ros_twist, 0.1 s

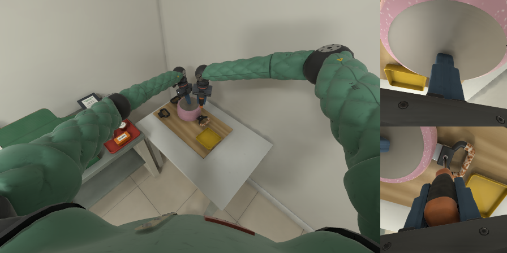R 853 -6 948, 0 0 -100, -11 -99 1, 29. L 926 78 865, -28 -32 -90, 76 -65 0, 0. Base. Head 5 53. Camera 139 6 1662, 59 5 -81, 8 -100 0

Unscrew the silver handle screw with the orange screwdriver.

right_twist: {linear: {x: -0.005, y: 0.000, z: 0.000}, angular: {x: 0.03, y: 0.02, z: 1.91}}
right_gripper: {position: 0.000}
left_twist: {linear: {x: 0.000, y: 0.000, z: 0.000}, angular: {x: 0.00, y: 0.00, z: 0.00}}
left_gripper: {position: 0.000}
cmd_vel: {linear: {x: 0.000, y: 0.000}, angular: {z: 0.00}}
head: {pan: 0.00, tilt: 0.00}
